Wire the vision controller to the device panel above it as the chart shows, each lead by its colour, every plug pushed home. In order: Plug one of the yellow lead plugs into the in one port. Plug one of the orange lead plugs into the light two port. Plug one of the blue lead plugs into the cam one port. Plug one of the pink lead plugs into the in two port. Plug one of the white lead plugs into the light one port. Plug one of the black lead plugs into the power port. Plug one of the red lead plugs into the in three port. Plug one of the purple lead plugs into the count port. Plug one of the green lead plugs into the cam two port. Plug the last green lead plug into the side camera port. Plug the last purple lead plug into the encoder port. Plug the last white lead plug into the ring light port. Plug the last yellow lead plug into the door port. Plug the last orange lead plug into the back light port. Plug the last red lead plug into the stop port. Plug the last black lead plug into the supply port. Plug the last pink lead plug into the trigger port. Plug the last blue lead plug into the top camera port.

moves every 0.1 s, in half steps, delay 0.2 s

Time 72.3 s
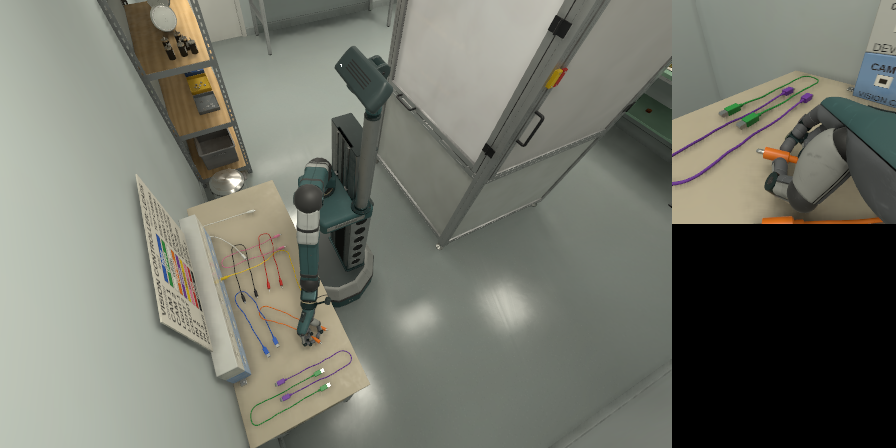C558 R484815316545575452431495428003t518534606i519557607m506545564e480699402

R492452501493506494500
R489440500490508491500
R483432500489510489500
R479426502486512486500
R476422499481514484500
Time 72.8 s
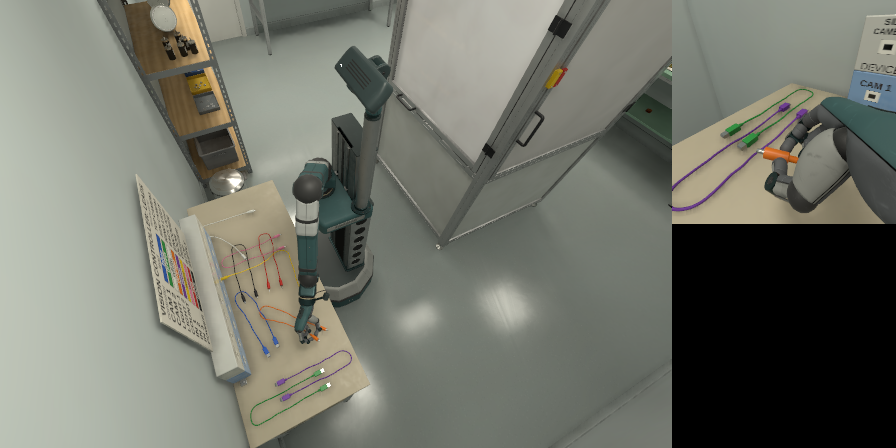C558 R482802316546571446428495431003t518534606i519557607m506545564e480691409

R472420500479516480500
R468418502478516478500
R468416502478516478500
R470416506483514479500
R470414510486514480500m500500499
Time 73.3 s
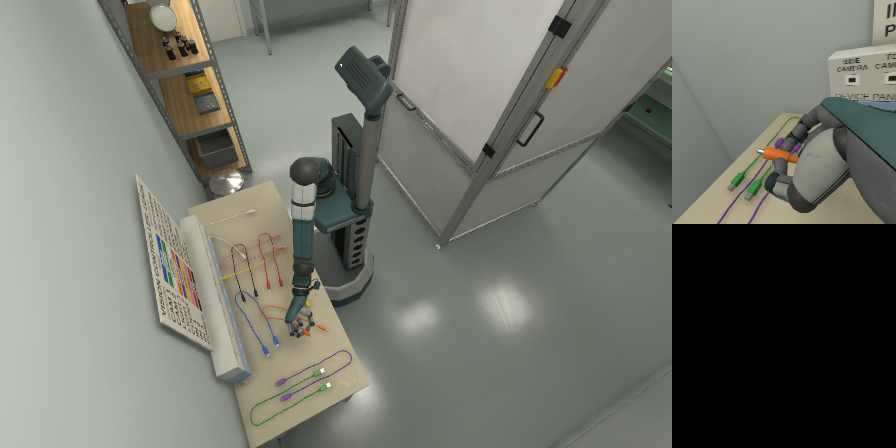C558 R475780315548551429418497443003t518534606i519557608m506545564e478681418

R470414516490514480500
R470414521494514481500
R469412525498514479500
R471410529501514480500
R471410531501512480500t500505498i501495498
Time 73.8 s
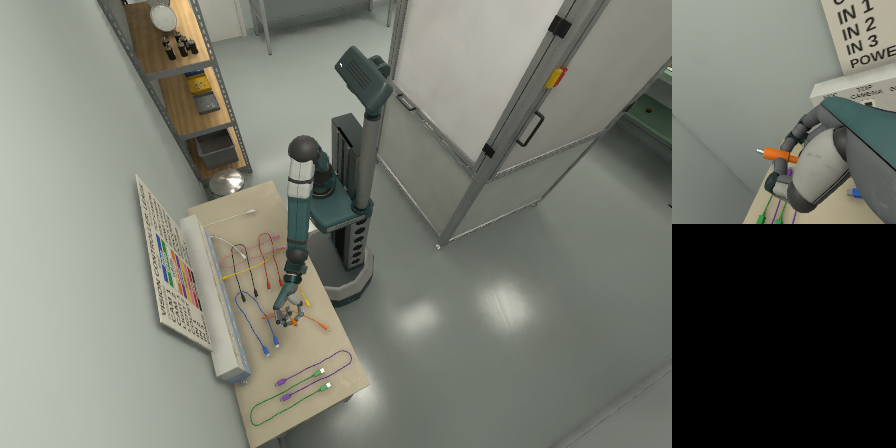C558 R467756319546535418412508454003t518534606i519557607m506545563e478670435

R469410530500512483500
R470412527496512484500t500504498
R471414524490512485500t500505497
R470416521484512487500t500504498
R468418517479510491500t500505498
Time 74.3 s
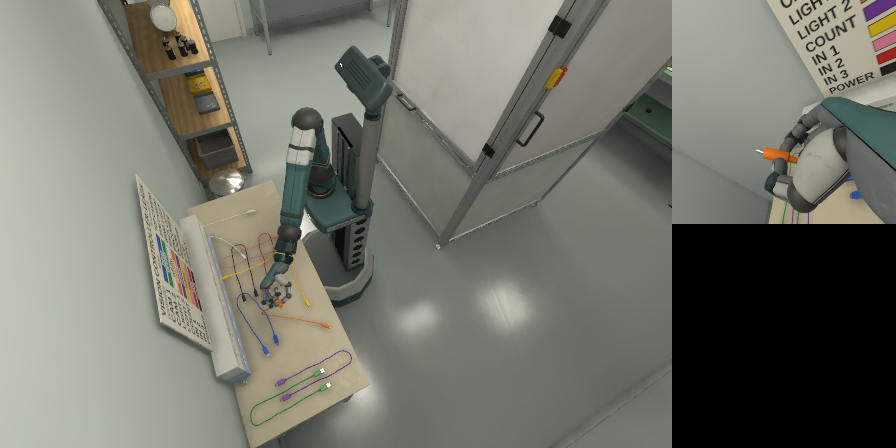C558 R459732326541526413409523464002t518534606i519557608m506545563e480663455

R468418513472510494500t501506497i501494497
R468420511468508496500t500505498i500495498
R470422510467508498500t501506497i501494497
R468422511467508498500t500505498i501495498
R468420513469506497500t500506497i501495497
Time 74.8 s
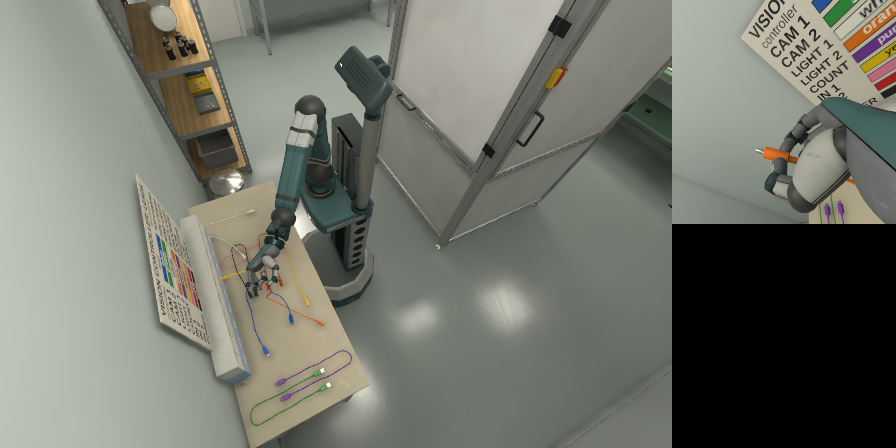C558 R450709330534502406408522467002t518534606i518557608m506545563e482661463

R470420516473506498500t500504498i500496498
R470416523478506498500
R472414528481506497500
R475414534486506497500i501496498
R474414538490506497500
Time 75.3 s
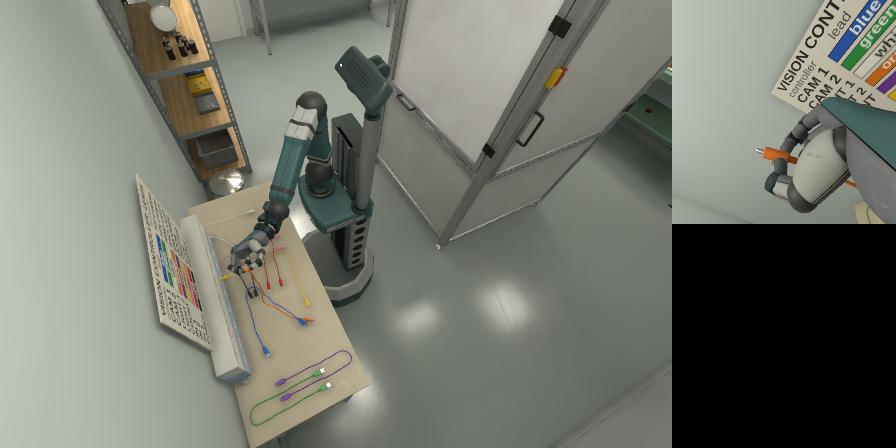C558 R442686334528478407406515468002t518534606i518557608m506545563e483661469

R477414539492506497500
R477414539494506496500
R481426533495506498500
R484436526495504498500
R489450515t500505498
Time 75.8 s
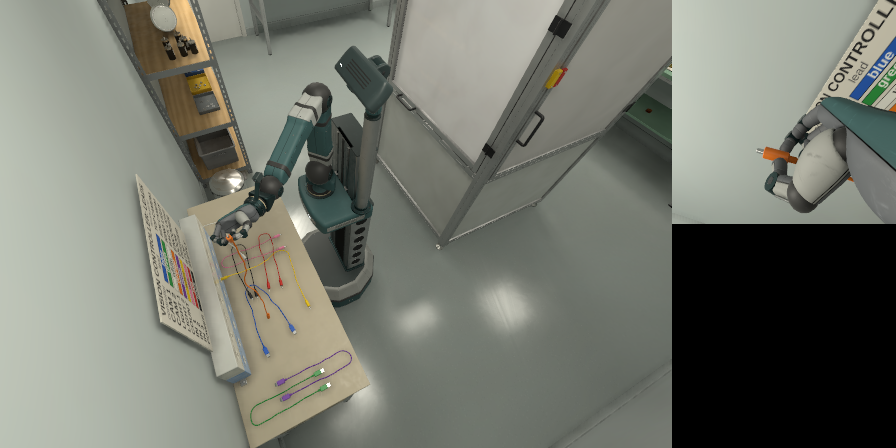C558 R436662344522469407405516472002t518534606i519557608m506545563e488661480

R494462507497502499500
R499476496497500499500
R502488488
R503494486500498500500
R506498487
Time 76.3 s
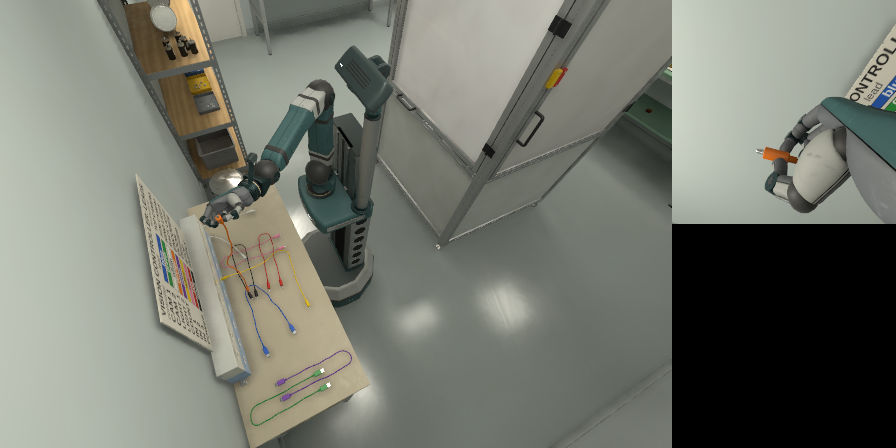C558 R435652346521467408405516473002t518534607i519557608m506545563e488661481

R504500490500498500500
R503500492
hold
hold
R500500500
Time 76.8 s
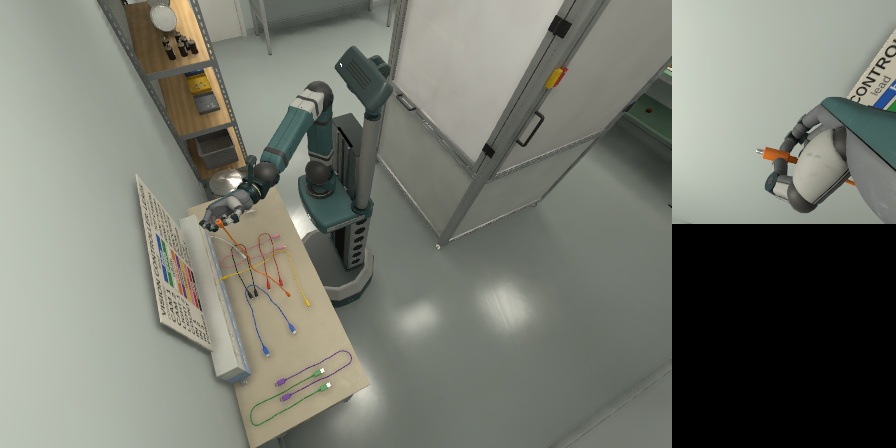C558 R436652343522467408406516471002t518534607i519557608m506545563e487661479

hold
hold
hold
B498500500
B488500500
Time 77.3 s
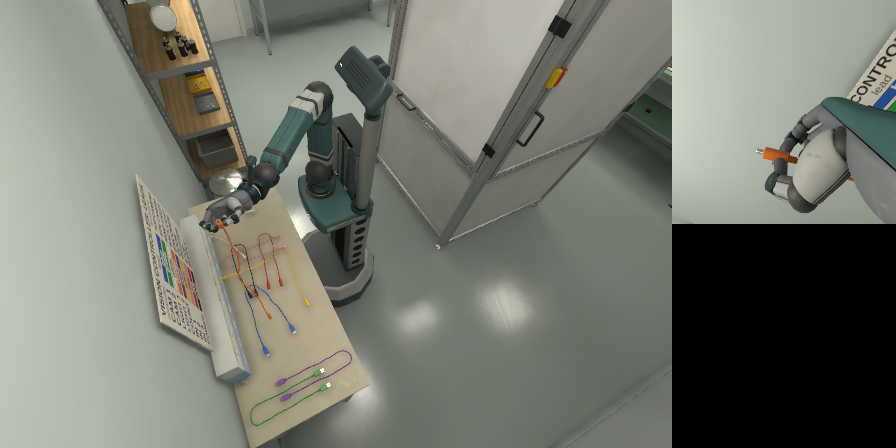C558 R436652343522467408406516471002t518534607i519557608m506545563e487661479

B472500500
B458500501
B448500501
B445500501
B447500500
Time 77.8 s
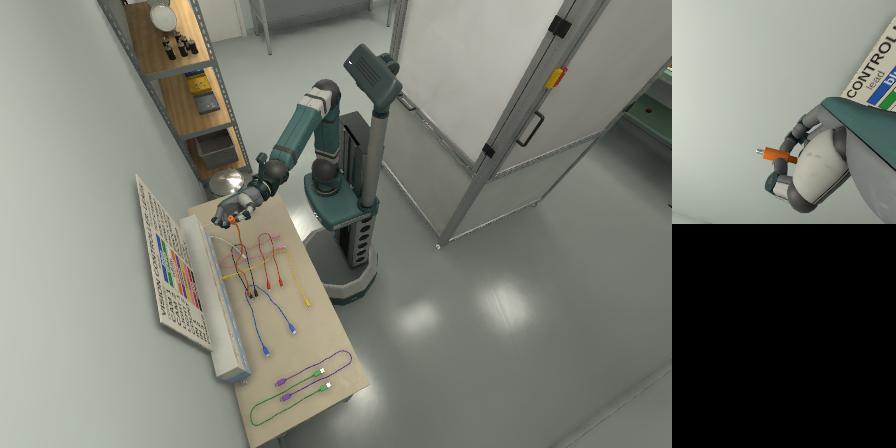C558 R448651349522467408406516471002t518534607i519557608m506545563e502661486

B454500500
B466500500
B482500500
hold
hold
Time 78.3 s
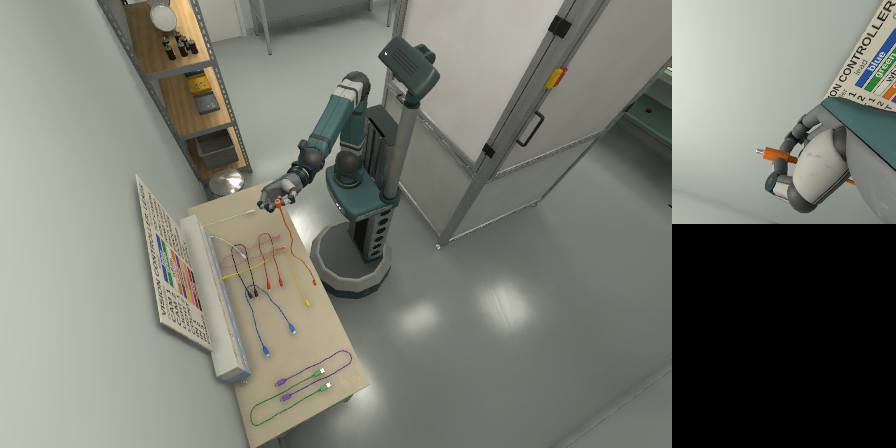C558 R470651359522467408406516471002t518534607i519557608m506545563e521661494

hold
hold
hold
hold
hold
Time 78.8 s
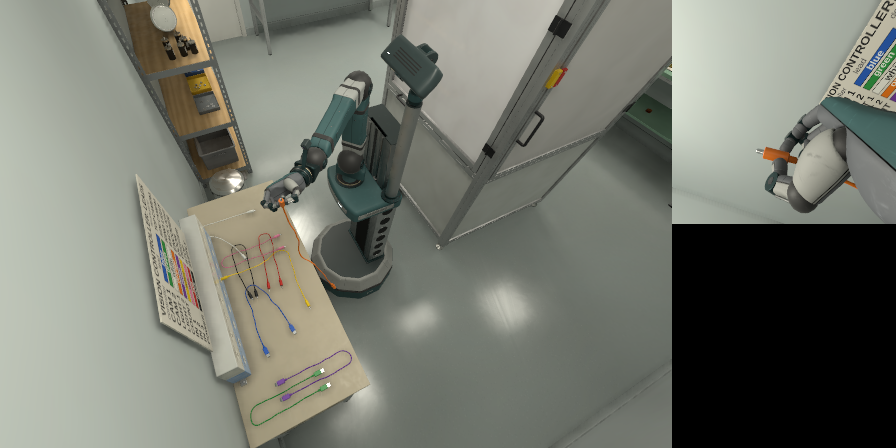C558 R470651358522467408406516471002t518534607i519557608m506545563e521661494

Rt501505497
hold
hold
hold
hold
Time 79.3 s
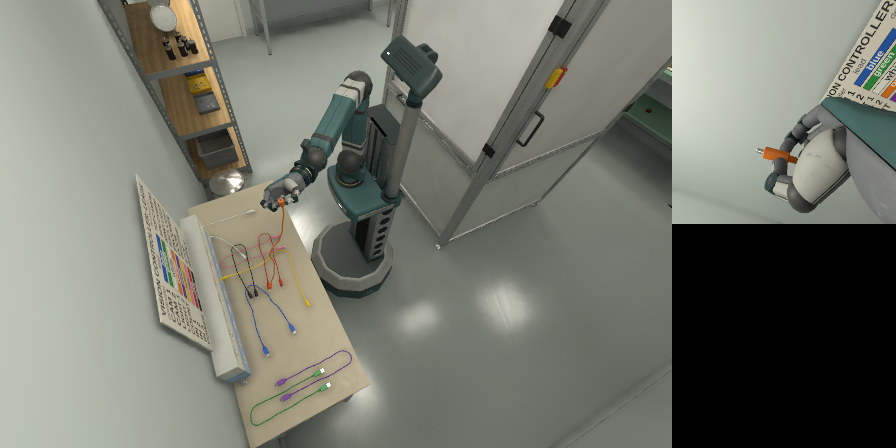C558 R470652358522467408406516471002t519534606i519557608m506545563e521661494

hold
hold
hold
hold
hold
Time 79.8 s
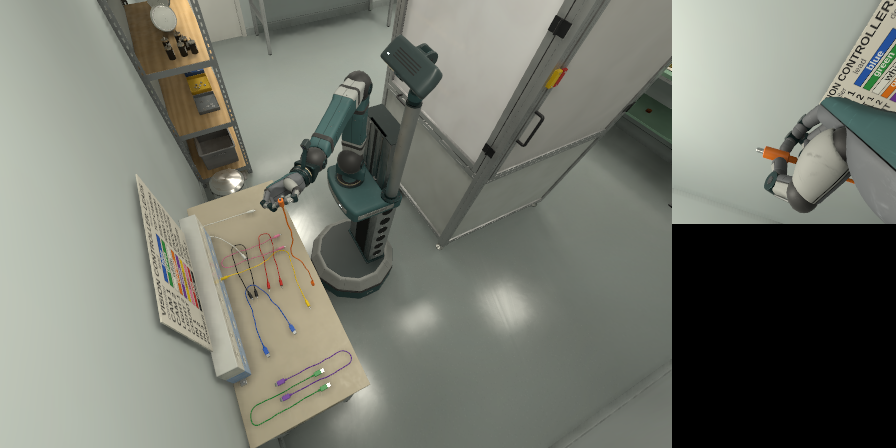C558 R470652358522467408406516471002t519534606i519557608m506545563e521661494

hold
hold
hold
hold
hold
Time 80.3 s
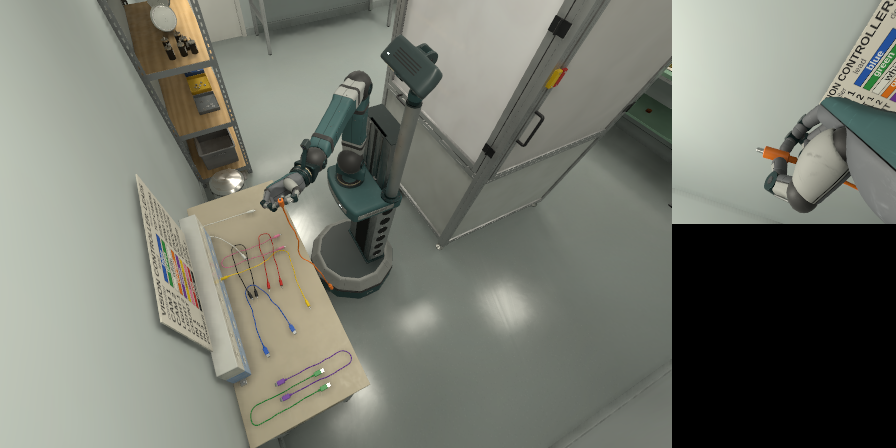C558 R470652358522467408406516471002t519534606i519557608m506545563e521661494

hold
hold
hold
hold
hold
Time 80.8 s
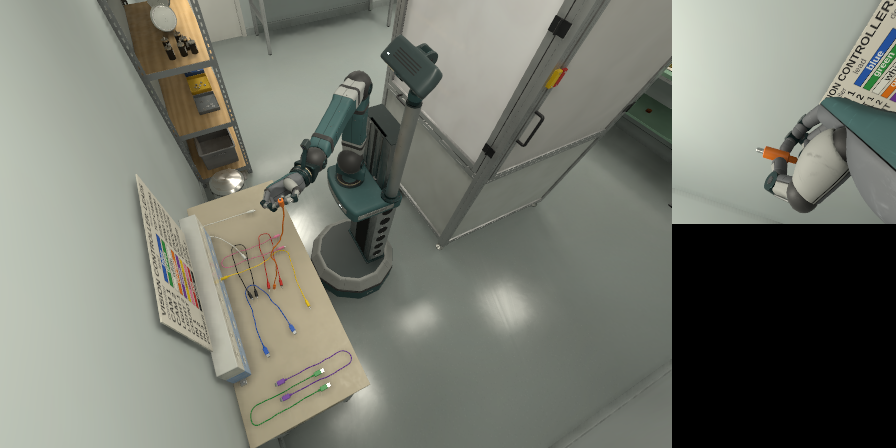C558 R470652358522467408406516471002t519534606i519557608m506545563e521661494

hold
hold
hold
hold
hold
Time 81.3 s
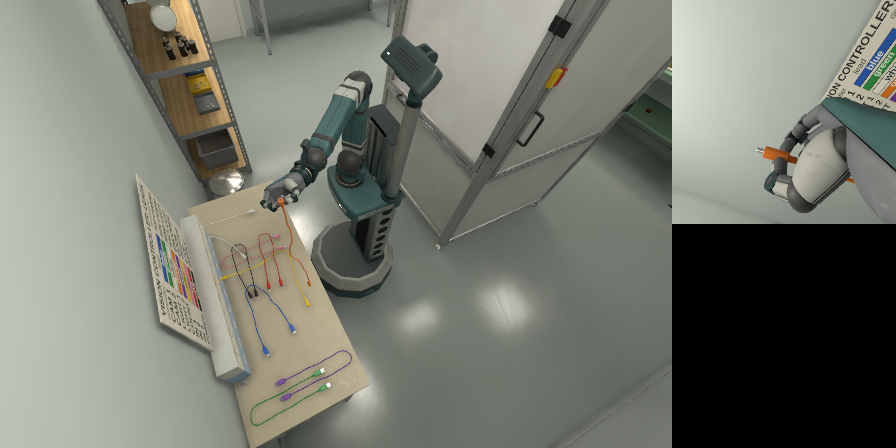C558 R470652358522467408406516471002t519534606i519557608m506545563e521661494

hold
hold
hold
hold
hold
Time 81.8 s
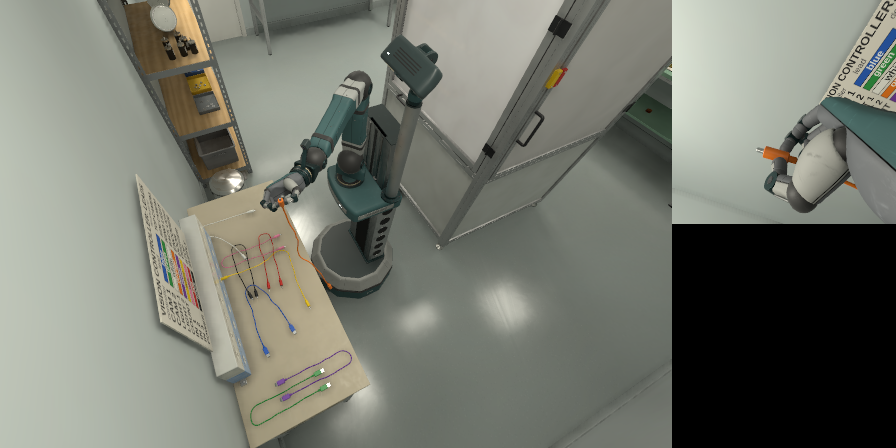C558 R470652358522467408406516471002t519534606i519557608m506545563e521661494

hold
hold
hold
hold
hold
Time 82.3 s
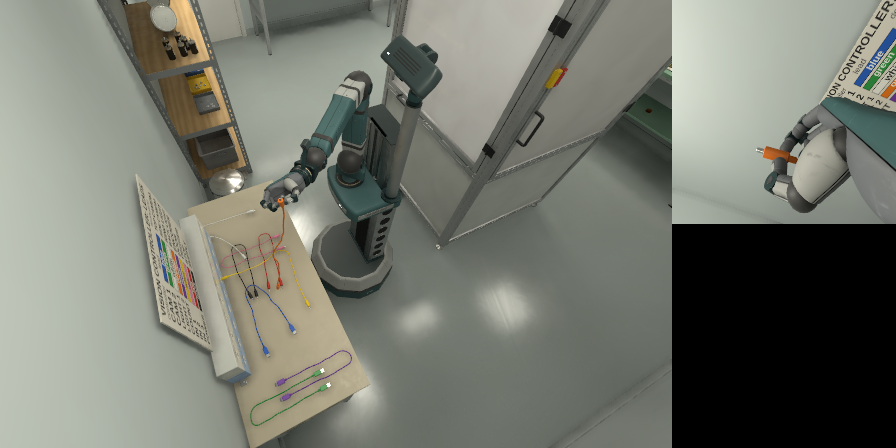C558 R470652358522467408406516471002t519534606i519557608m506545563e521661494

hold
hold
hold
hold
hold
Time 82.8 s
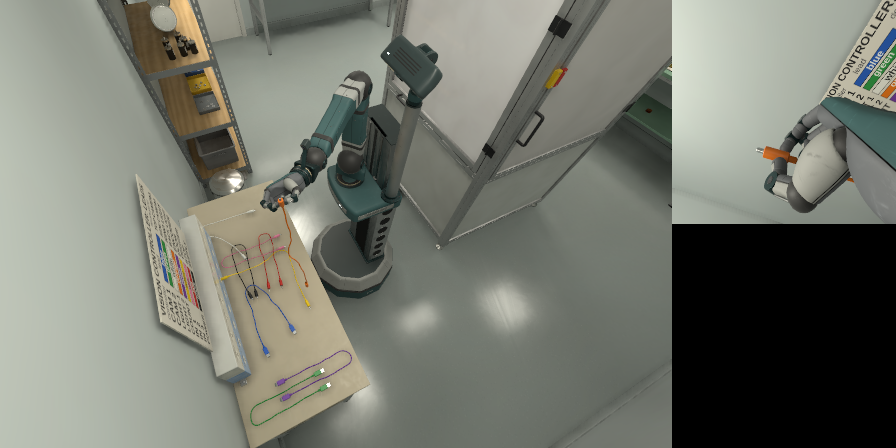C558 R470652358522467408406516471002t519534606i519557608m506545563e521661494

hold
hold
hold
hold
hold
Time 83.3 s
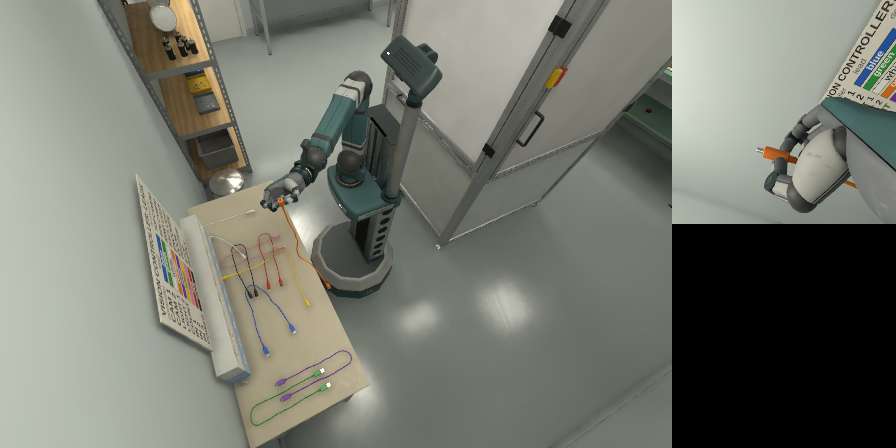C558 R470652358522467408406516471002t519534606i519557608m506545563e521661494

hold
hold
hold
hold
hold
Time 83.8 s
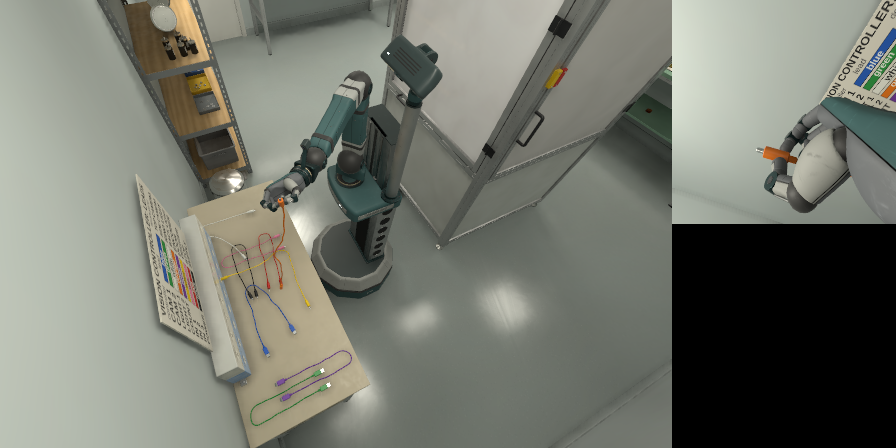C558 R470652358522467408406516471002t519534606i519557608m506545563e521661494

hold
hold
hold
hold
hold
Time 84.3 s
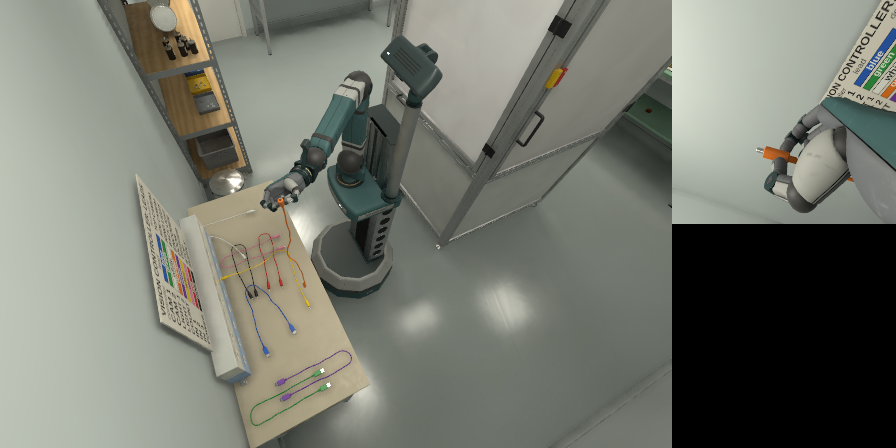C558 R470652358522467408406516471002t519534606i519557608m506545563e521661494

hold
hold
hold
hold
hold
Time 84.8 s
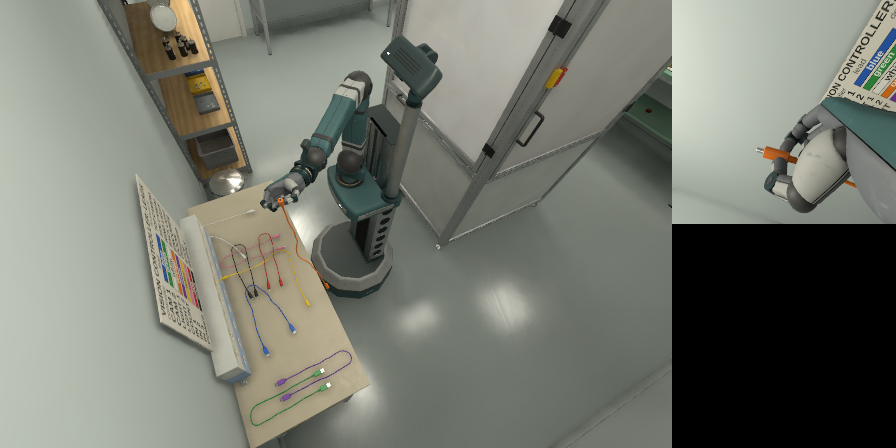C558 R470652358522467408406516471002t519534606i519557608m506545563e521661494

hold
hold
hold
hold
hold
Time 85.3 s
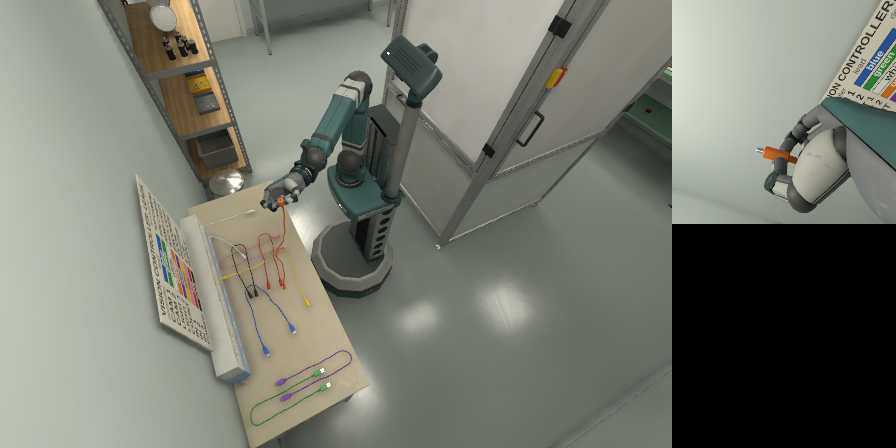C558 R470652358522467408406516471002t519534606i519557608m506545563e521661494

hold
hold
hold
hold
hold
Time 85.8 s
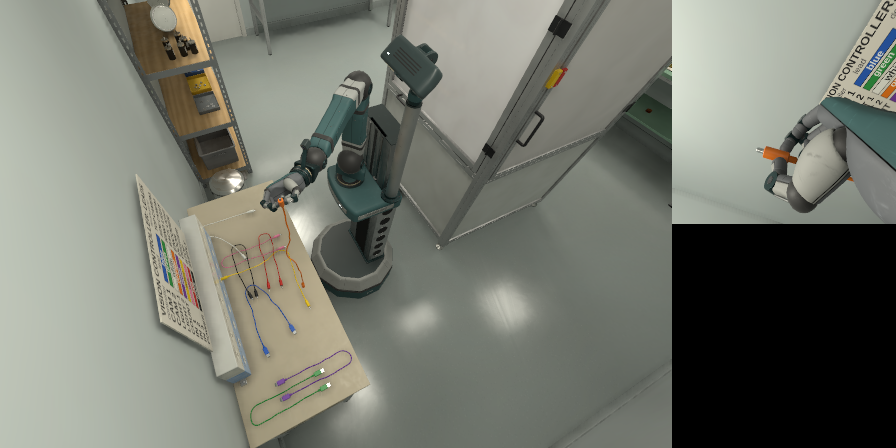C558 R470652358522467408406516471002t519534606i519557608m506545563e521661494

Rt501504498
hold
hold
hold
hold
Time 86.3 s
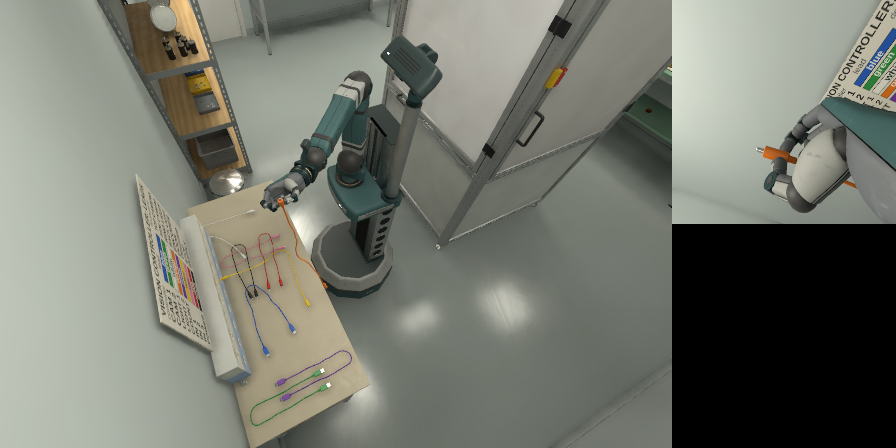C558 R470652358522467408406516471002t519534606i519557608m506545563e521661494

hold
hold
hold
hold
hold
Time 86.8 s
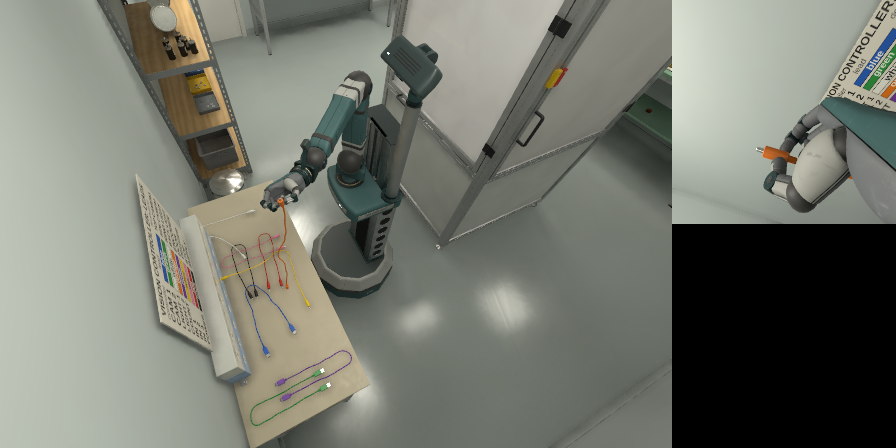C558 R470652358522467408406516471002t519534606i519557608m506545563e521661494

hold
hold
hold
hold
hold
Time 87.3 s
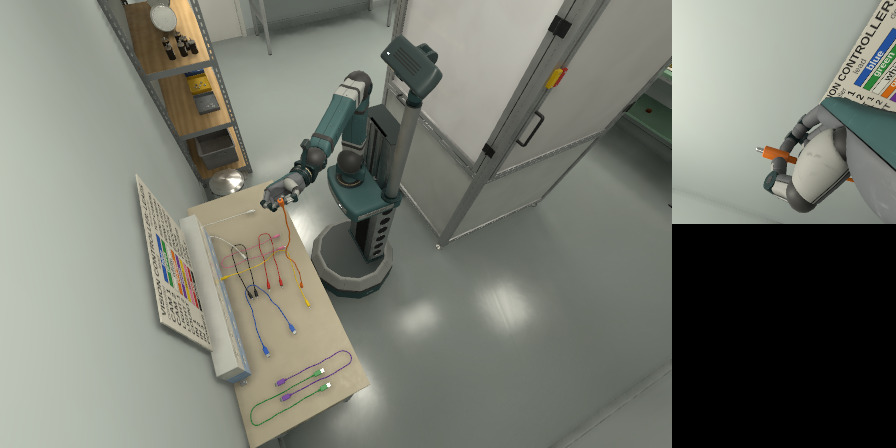C558 R470652358522467408406516471002t519534606i519557608m506545563e521661494

hold
hold
hold
hold
hold
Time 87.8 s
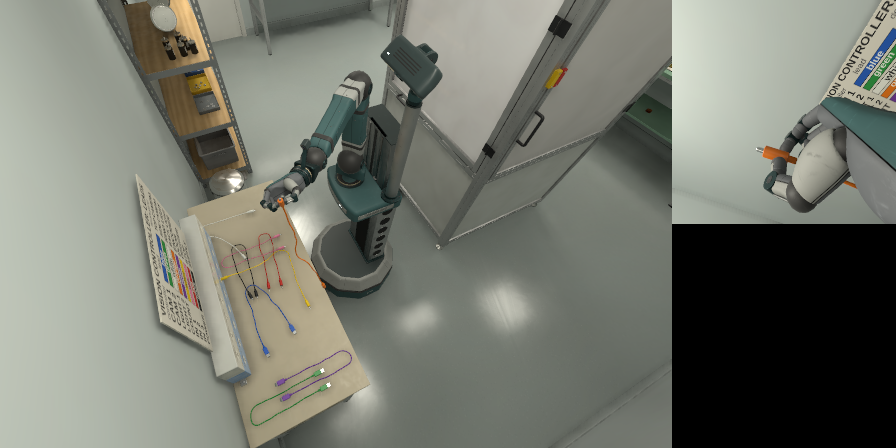C558 R470652358522467408406516471002t519534606i519557608m506545563e521661494

hold
hold
hold
hold
hold
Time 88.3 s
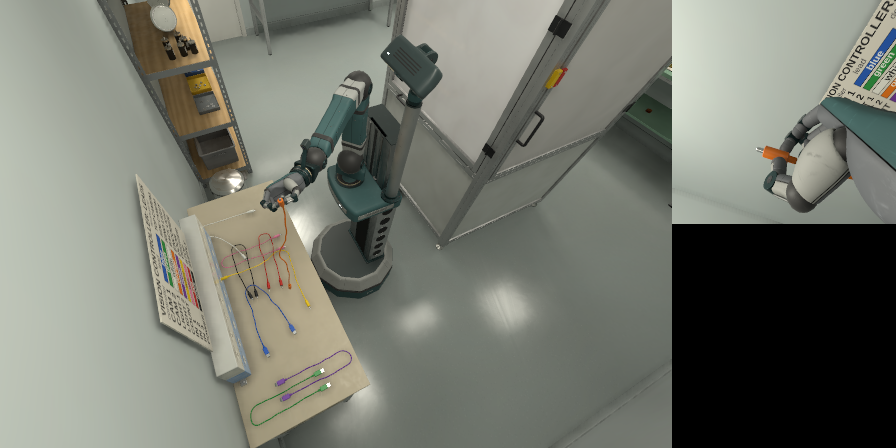C558 R470652358522467408406516471002t519534606i519557608m506545563e521661494

hold
hold
hold
hold
hold
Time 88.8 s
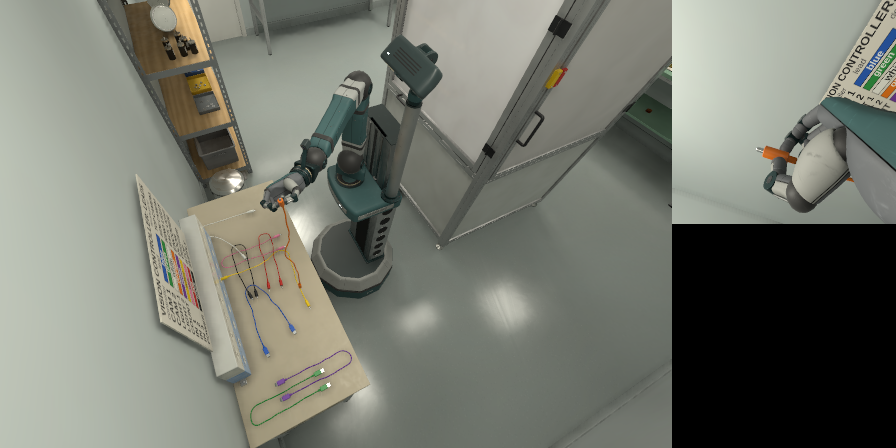C558 R470652358522467408406516471002t519534606i519557608m506545563e521661494

hold
hold
hold
Rt499504499
hold
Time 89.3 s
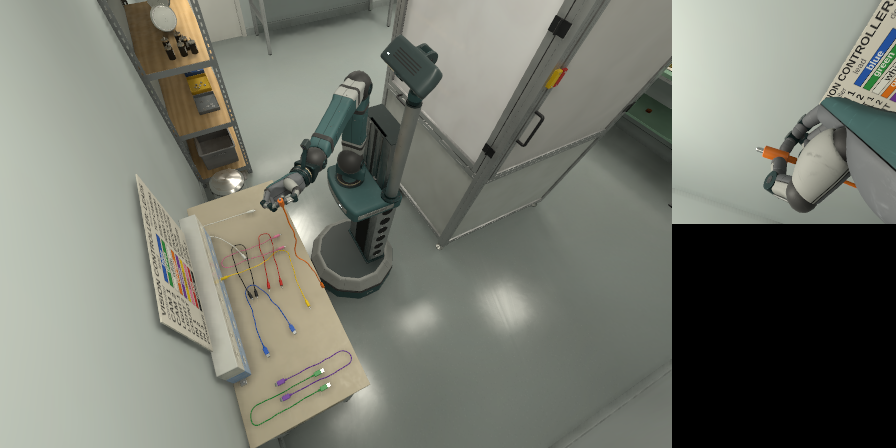C558 R470652358522467408406516471002t519534606i519557608m506545563e521661494

hold
hold
hold
hold
hold
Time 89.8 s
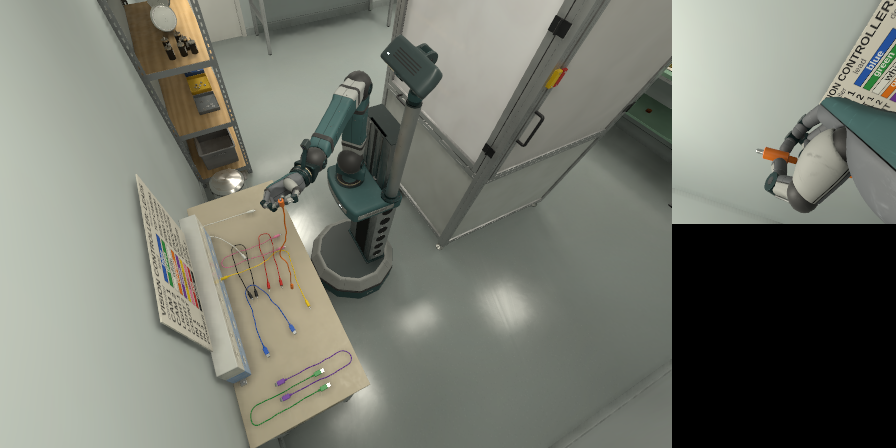C558 R470652358522467408406516471003t518534607i519557608m506545563e521661494

hold
hold
hold
hold
hold
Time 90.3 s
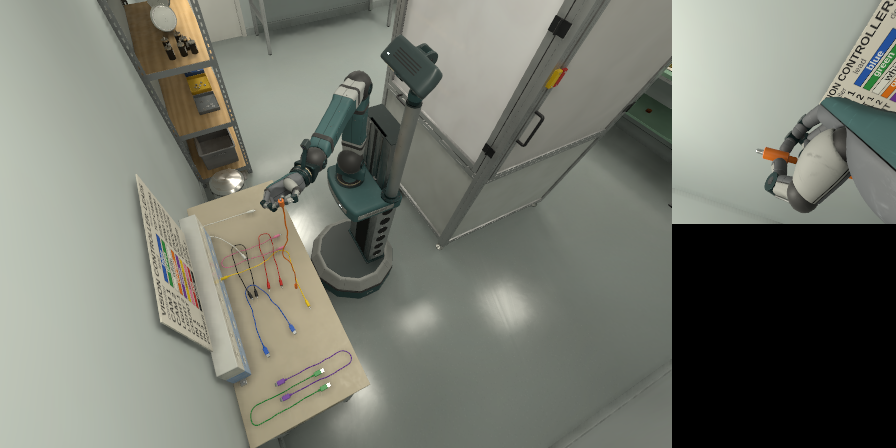C558 R470652358522467408406516471003t518534607i519557608m506545563e521661494

hold
hold
hold
hold
hold
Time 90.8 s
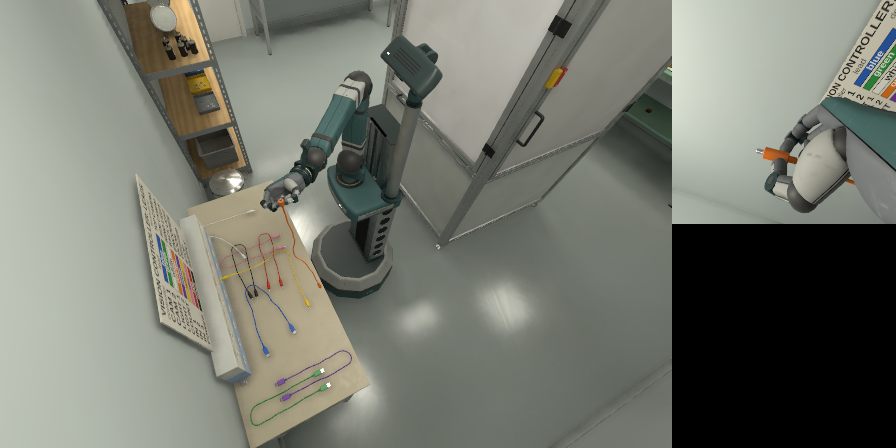C558 R470652358522467408406516471003t518534607i519557608m506545563e521661494

hold
hold
hold
hold
hold
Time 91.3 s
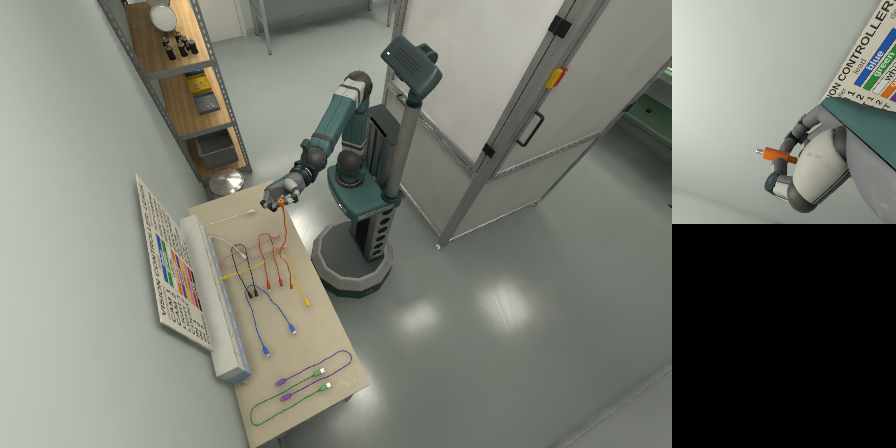C558 R470652358522467408406516471003t518534607i519557608m506545563e521661494

hold
hold
hold
hold
hold
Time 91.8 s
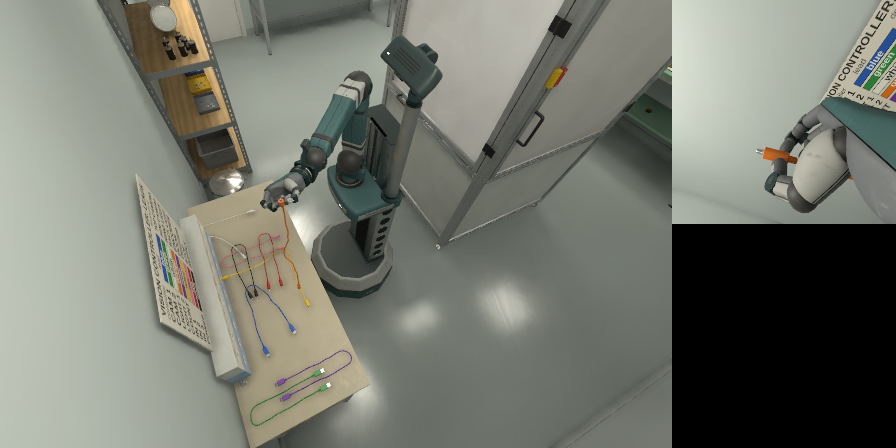C558 R470652358522467408406516471003t518534607i519557608m506545563e521661494

hold
hold
Rt501505497
hold
hold
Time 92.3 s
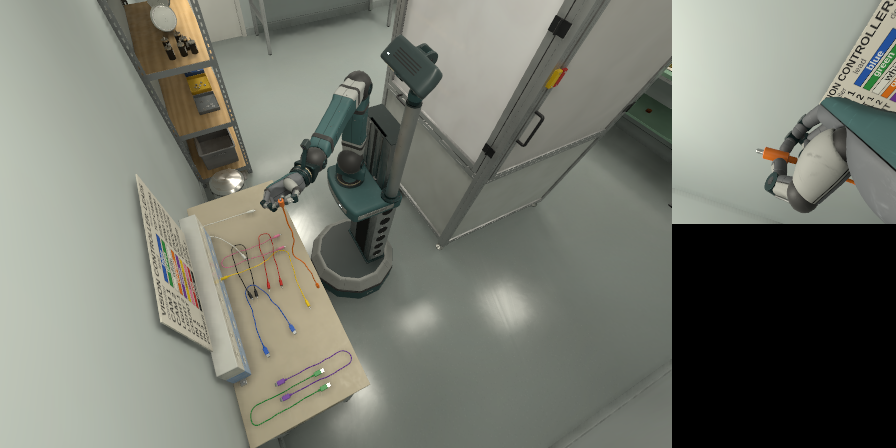C558 R470652358522467408406516471003t518534607i519557608m506545563e521661494

hold
hold
hold
hold
hold
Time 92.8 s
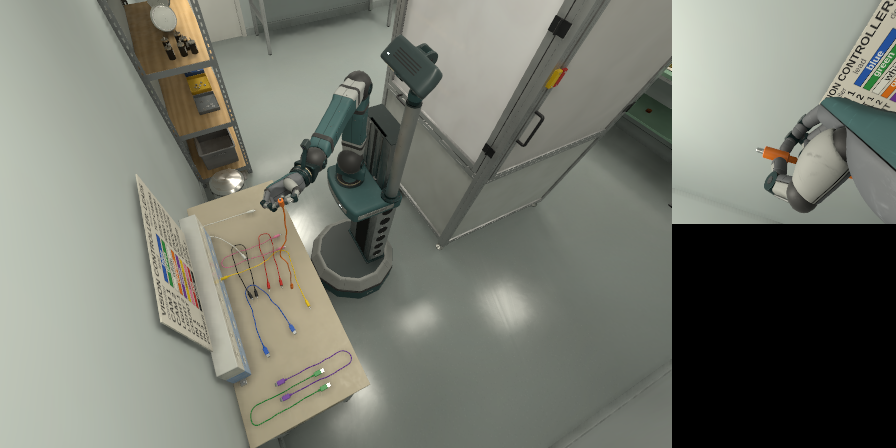C558 R470652358522467408406516471002t519534606i519557608m506545563e521661494

hold
hold
hold
hold
hold
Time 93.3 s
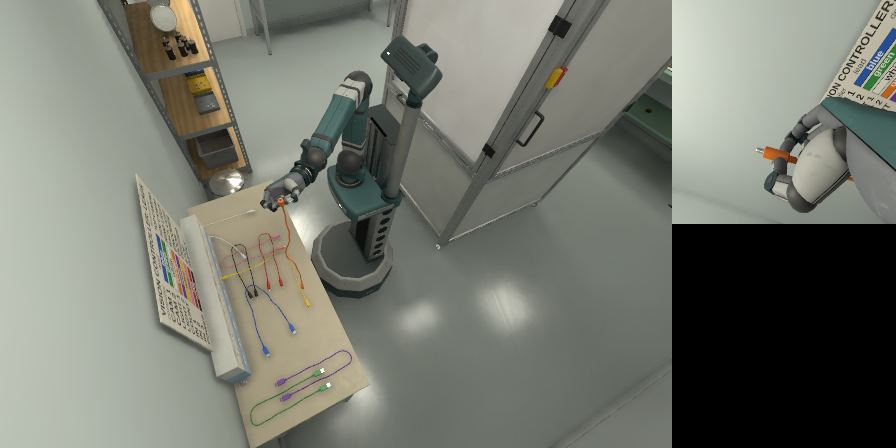C558 R470652358522467408406516471002t519534606i519557608m506545563e521661494

hold
hold
hold
R503502492500498500500
R509502484
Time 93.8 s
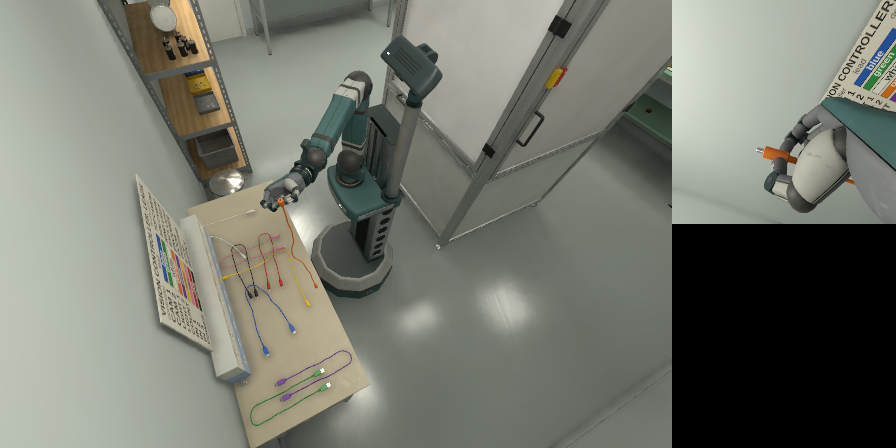C558 R470652358522467408406516471002t519534606i519557608m506545563e521661494

R511504474500496500500
R514504471500494500500
R517504463500494500500
R520506458500494500500
R522506452500492500500
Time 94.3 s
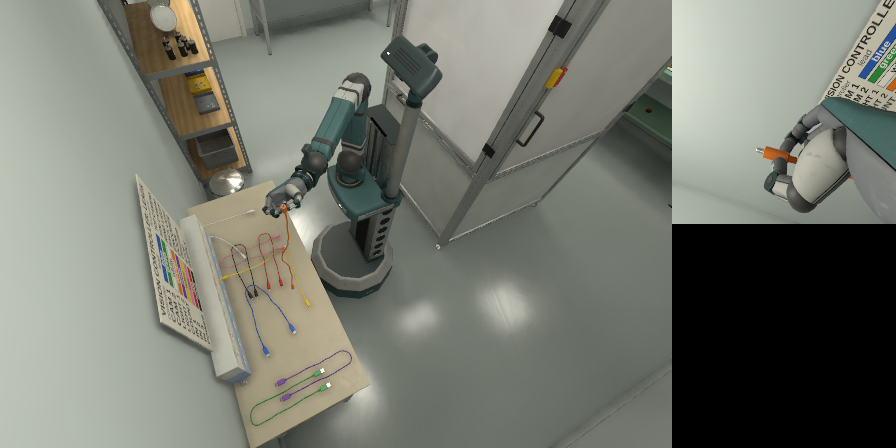C558 R472652353525467409407517468002t519534606i519557608m506545563e519661489

R524506452500492500500
R524506452500492500500
R524506452500492500500
R522506452500494500500
R522508452498494501500
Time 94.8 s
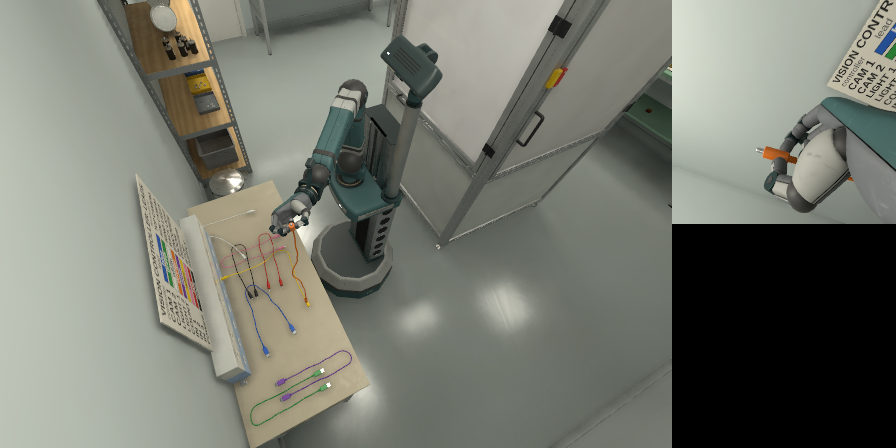C558 R478654340531467411409517462002t519534606i519557608m506545563e516661479

R522508452498494501500
R521512455500494500500
R519518462500494500500
R516526470500496500500
R511534478
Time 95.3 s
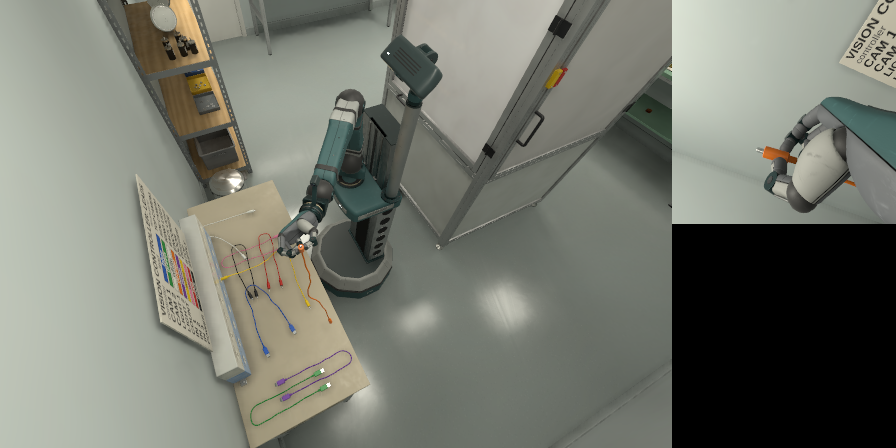C558 R484657327536467413411516457002t519534606i519557608m506545563e514663469

R507540484500498500500
R505546491
R503546497
R500540500
R500532500
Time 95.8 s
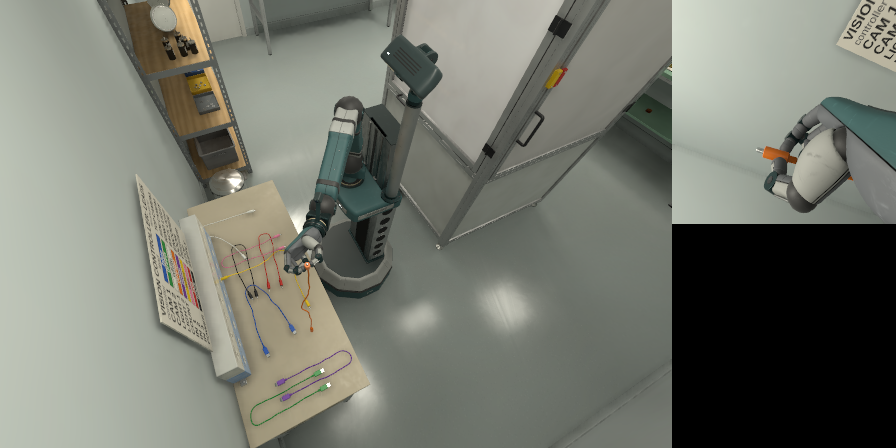C558 R487667323538467414412516455002t519534606i519557608m506545563e513665464

R500524500
R501516502
R501510502
hold
R500502500
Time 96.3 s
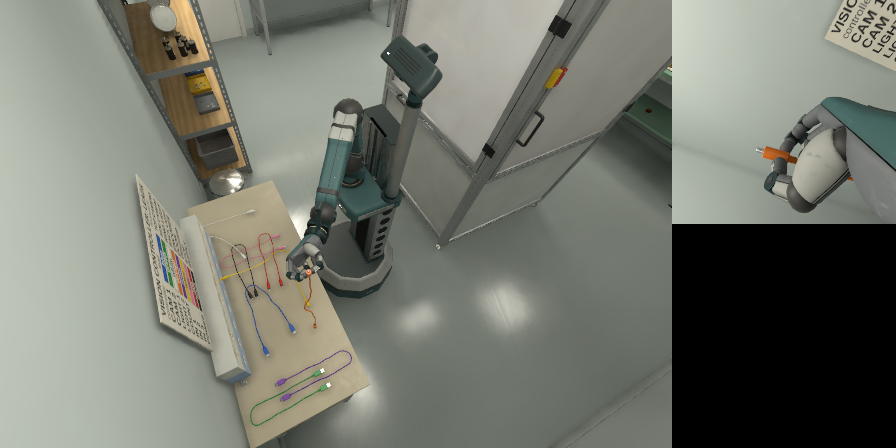C558 R487674323538467414412516455002t519534606i519557608m506545563e513665462

hold
R500502500
hold
R500502500
hold
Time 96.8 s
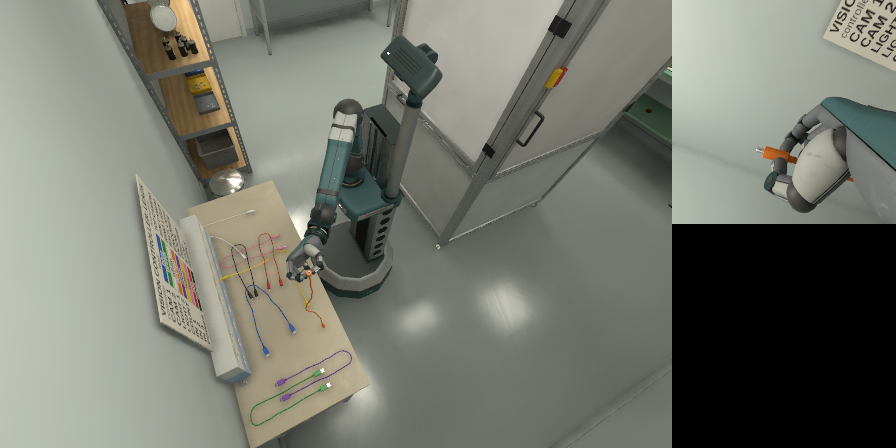C558 R487675323538467414412516455002t519534606i519557608m506545563e513665462

R500502500
hold
R500502500
hold
R498502501
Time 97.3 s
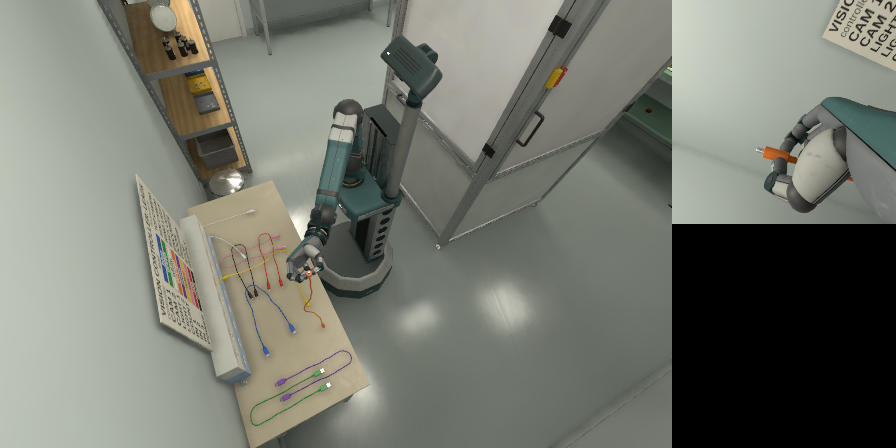C558 R487675322538467414412516455002t519534606i519557608m506545563e513665462

R498502501
R499504503
R500506504
R496512510504502499500
R490520519506502498500
